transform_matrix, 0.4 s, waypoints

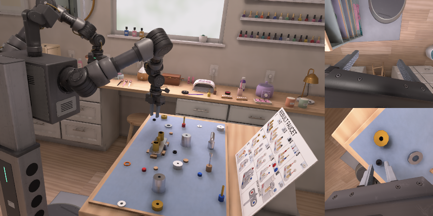R 467 -416 46, 0 0 -100, -19 -98 0, 31. L 456 -20 219, 0 0 -100, 0 100 0, 110. Base. Camera -749 -1034 619, 84 40 -36, 45 -89 6
right matrix: 0.981 -0.193 0.000 0.467 -0.193 -0.981 -0.002 -0.416 0.000 0.002 -1.000 0.046; gripper: 0.031
left matrix: -1.000 0.000 -0.001 0.456 0.000 1.000 0.001 -0.020 0.001 0.001 -1.000 0.219; gripper: 0.110
base: 0.000 0.000 0.000

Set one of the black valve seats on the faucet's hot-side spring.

right matrix: 0.981 -0.193 0.000 0.467 -0.193 -0.981 -0.003 -0.417 0.000 0.003 -1.000 0.026
left matrix: -1.000 0.000 -0.001 0.456 0.000 1.000 0.001 -0.021 0.001 0.001 -1.000 0.219
